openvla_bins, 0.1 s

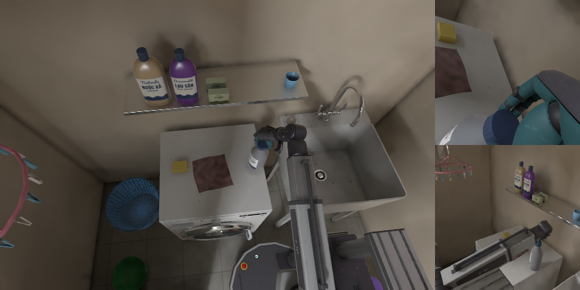R 215 -2 1129, 1 49 87, -78 -55 32, 38, tips 15 20 122, 24 72 123, 6 73 122, -8 28 64, -17 31 56. Camera 1243, -2 -48 -88

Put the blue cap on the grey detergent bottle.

128 128 129 128 124 120 62 128 128 128 128 128 128 128 128 128 128 128 128 128 128 128
